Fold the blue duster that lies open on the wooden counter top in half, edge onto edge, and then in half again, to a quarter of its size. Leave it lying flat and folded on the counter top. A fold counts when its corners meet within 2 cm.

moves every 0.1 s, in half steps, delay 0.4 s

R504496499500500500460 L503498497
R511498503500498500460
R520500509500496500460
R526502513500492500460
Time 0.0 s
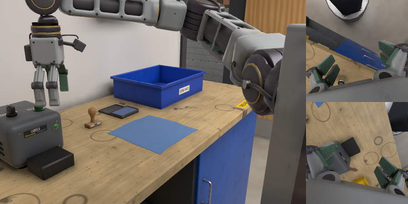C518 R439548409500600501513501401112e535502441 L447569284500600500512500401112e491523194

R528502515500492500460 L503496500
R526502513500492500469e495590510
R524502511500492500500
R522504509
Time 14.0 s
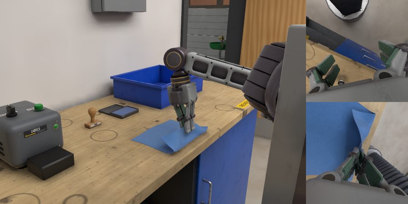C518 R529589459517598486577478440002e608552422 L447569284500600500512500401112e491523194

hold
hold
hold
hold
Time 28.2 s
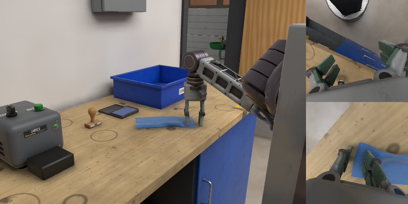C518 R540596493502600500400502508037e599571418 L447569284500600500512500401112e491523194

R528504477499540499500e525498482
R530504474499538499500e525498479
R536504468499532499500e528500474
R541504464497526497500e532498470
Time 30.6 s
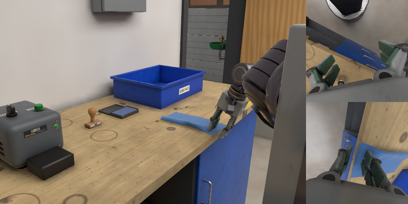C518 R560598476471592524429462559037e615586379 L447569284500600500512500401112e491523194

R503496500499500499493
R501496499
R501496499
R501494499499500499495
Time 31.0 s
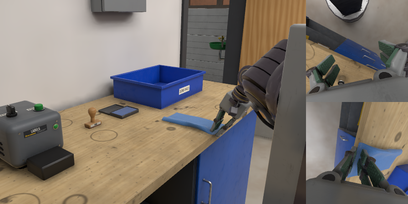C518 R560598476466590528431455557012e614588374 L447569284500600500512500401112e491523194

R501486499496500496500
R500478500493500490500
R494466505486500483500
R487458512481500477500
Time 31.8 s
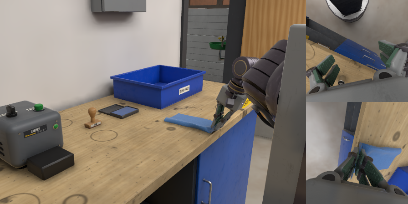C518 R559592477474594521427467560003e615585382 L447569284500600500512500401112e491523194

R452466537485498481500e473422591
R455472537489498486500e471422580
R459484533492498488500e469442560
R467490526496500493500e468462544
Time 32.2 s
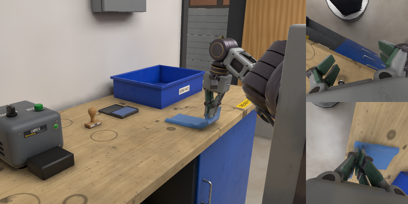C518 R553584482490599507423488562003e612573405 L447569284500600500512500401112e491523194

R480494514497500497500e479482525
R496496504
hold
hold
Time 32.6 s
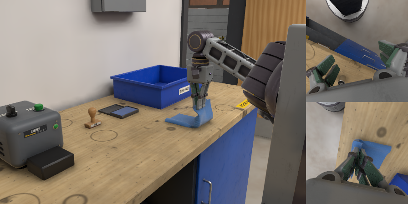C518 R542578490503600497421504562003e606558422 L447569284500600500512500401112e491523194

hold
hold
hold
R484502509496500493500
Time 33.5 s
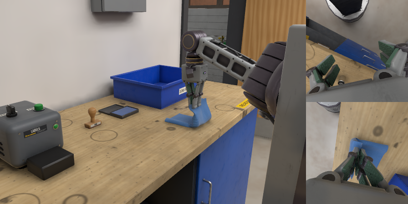C518 R538579493507600494421509561003e602555426 L447569284500600500512500401112e491523194

R464534523491496484500
R473530518490498487500
R481520512493498490500
R490512507495498491500
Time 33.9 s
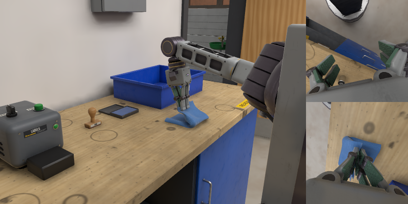C518 R528585500520597484423525558003e589546436 L447569284500600500512500401112e491523194

R496504501
hold
R501496499
hold
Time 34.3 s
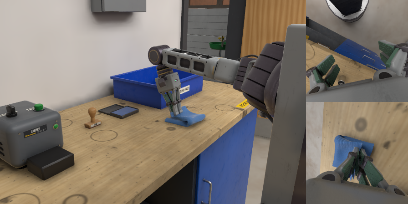C518 R523591504528594479424535555003e576542442 L447569284500600500512500401112e491523194

hold
hold
R500500500499500499500
R496502501497500497500
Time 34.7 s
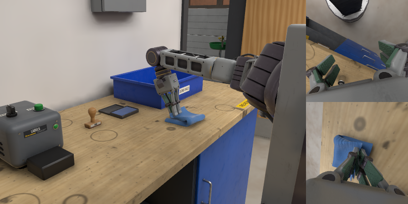C518 R522592504530593478425538554003e573542442 L447569284500600500512500401112e491523194

R496502501
R496500501501500501513e487508501
R496496501505500506500e502514496
R494490503510500513529e510524493
R490490507514500520500e519532488
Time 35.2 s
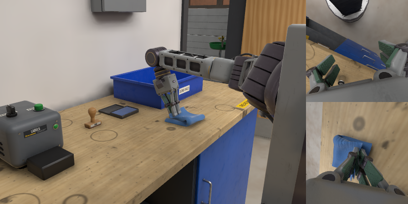C518 R521592505531592477425539554003e571541443 L447569284500600500512500401112e491523194

R486496511518500525519e519542485
R481504512520500527500
R481508512520500527500
R486510511518500525500
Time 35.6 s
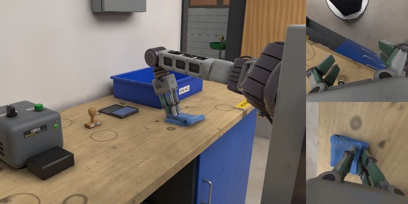C518 R520592506528594480424534555025e572544442 L447569284500600500512500401112e491523194

R490510507514500520500
R494508503510500513500
R499506501
R500502500
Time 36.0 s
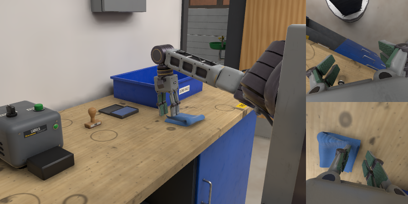C518 R516593508510599493420512558044e578552438 L447569284500600500512500401112e491523194

R501498499
R503482497
R503464497
R504444496
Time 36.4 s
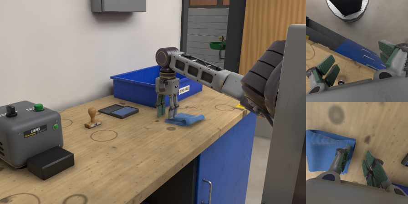C518 R514595510500600500419500559044e581556436 L447569284500600500512500401112e491523194

R510440493
R509456495
hold
R501496499
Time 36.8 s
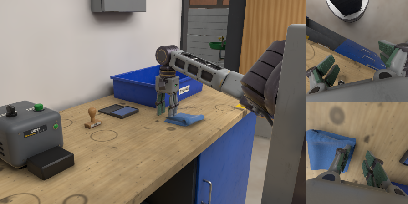C518 R514592510500600500419500559044e581555436 L447569284500600500512500401112e491523194

hold
R504496493500500500516
R519492474e521504491
R534490451500500500523e543514479
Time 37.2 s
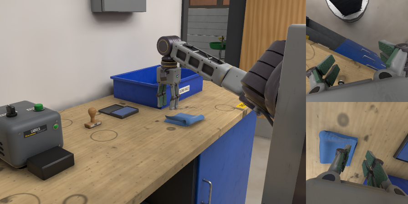C518 R515584509500600500419500559044e581554437 L447569284500600500512500401112e491523194

R541494436
R537500435
R527506453
R513512474
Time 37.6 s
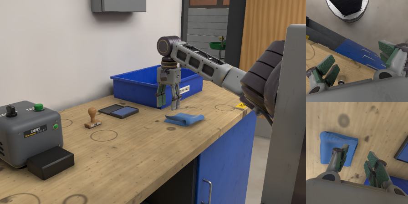C518 R516584507500600500419500559060e583555436 L447569284500600500512500401112e491523194

R506520489497500500500
R504524496
R504528499
R503528497
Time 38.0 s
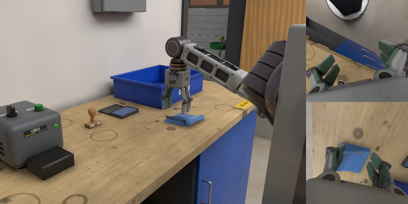C518 R523584496500600501419499559072e592560429 L447569284500600500512500401112e491523194

R503526497
R501526499
R501522499
R501516499e503498500
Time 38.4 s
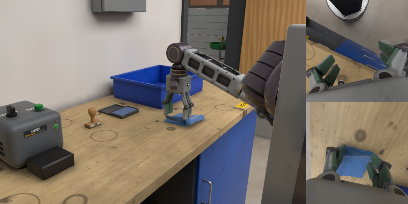C518 R524590495500600500419500559072e594562428 L447569284500600500512500401112e491523194

R503510497
R503506497
hold
hold
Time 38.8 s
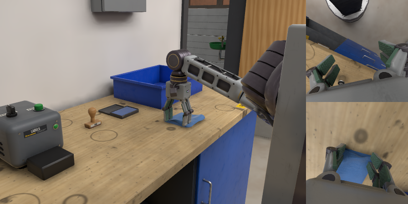C518 R524596495500600499419500559072e594564426 L447569284500600500512500401112e491523194

hold
R503502497
R503484497
R503462497
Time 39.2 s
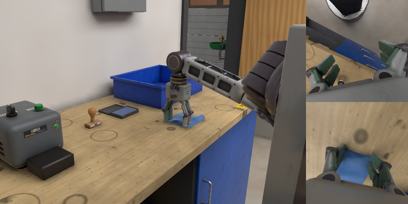C518 R524597494500600500419499559072e595563426 L447569284500600500512500401112e491523194

R501440499
R501432499
R501452499
hold
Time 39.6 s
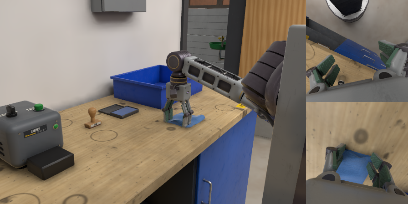C518 R524596494500600500419500559072e595563426 L447569284500600500512500401112e491523194

hold
hold
hold
R524496519
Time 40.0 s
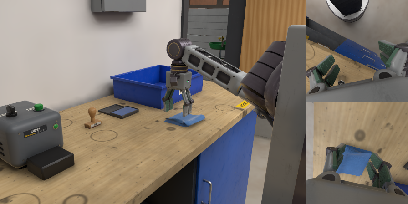C518 R524585494500600500419500559072e593561429 L447569284500600500512500401112e491523194

R547496541
R562502554e507482504
R561508555e507480504
R543514539
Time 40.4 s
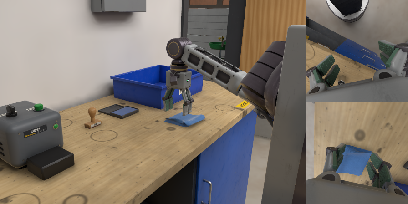C518 R524585495500600499419500559072e593561429 L447569284500600500512500401112e491523194

R525520521
R510524505
R504526499
R501528499
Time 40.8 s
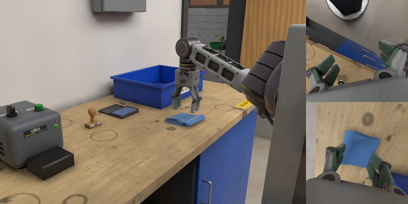C518 R534586505500600499419500559072e594558429 L447569284500600500512500401112e491523194

R501526499
R501524499
R503518497
R503510497
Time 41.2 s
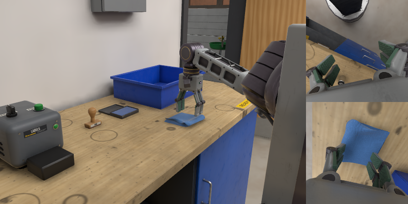C518 R537591508500600499419500559072e595559429 L447569284500600500512500401112e491523194

R503510497
hold
hold
hold
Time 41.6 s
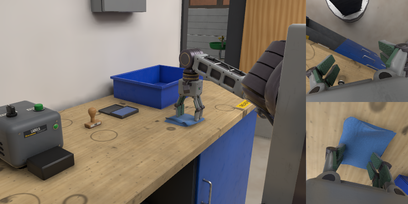C518 R537596508500600500419500559072e595560428 L447569284500600500512500401112e491523194

R501506499
R501490499
R501468499
R502444496504500507500
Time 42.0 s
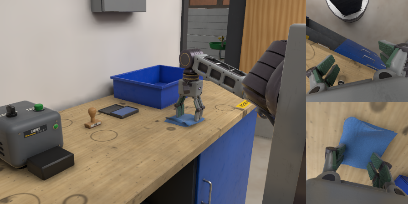C518 R537596508500600500419500559072e595560428 L447569284500600500512500401112e491523194

R500430492507500510500e510492499
R503450492
R503478494
R501496499500500500500
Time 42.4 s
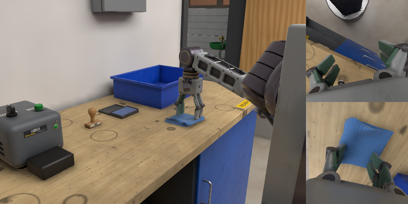C518 R537593508500600500419500559072e594560428 L447569285500600500512500401112e491523194

hold
hold
hold
R499458482504500504540
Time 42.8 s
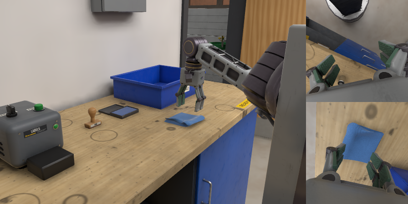C518 R537585507496600503419495559072e596559428 L447569284500600500512500401112e491523194

R494422464507500510500
R489408447510500513500
R488418435508500512500e513512485
R485428423508500512500e515516481
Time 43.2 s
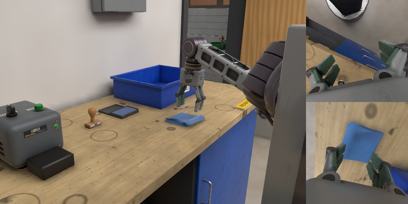C518 R537585507496600503419495559072e596559428 L447569284500600500512500401112e491523194

R484438419507500513500e518514481
R487450425507500513500e519514479
R488462432505500511500e515514481
R493478457e506508489
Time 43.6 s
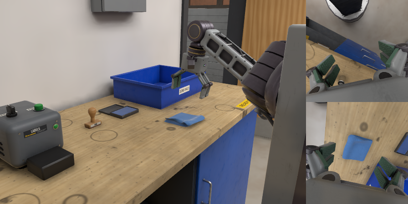C518 R534568495488599510420484558112e599561425 L447569284500600500512500401112e491523194

R499490484500500503500
hold
hold
hold
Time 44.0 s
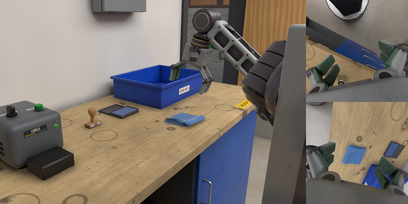C518 R531559481480597515422475557112e603564420 L447569284500600500512500401112e491523194

hold
hold
hold
hold
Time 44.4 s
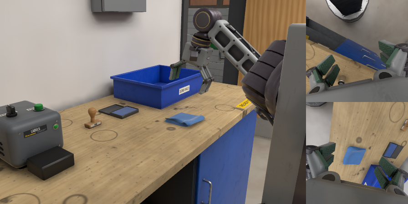C518 R531558480479597515422474557112e603565419 L447569284500600500512500401112e491523194

hold
hold
hold
hold
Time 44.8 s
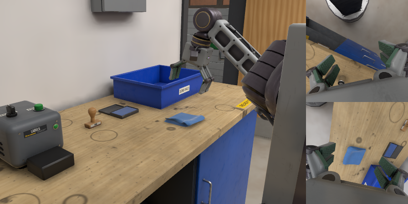C518 R531558480479597515422474557112e603565419 L447569284500600500512500401112e491523194

hold
hold
hold
hold
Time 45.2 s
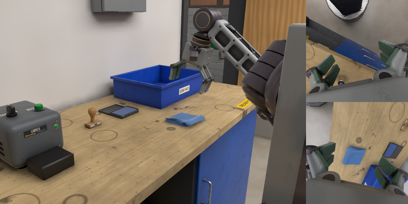C518 R531558480479597515422474557112e603565419 L447569284500600500512500401112e491523194

done
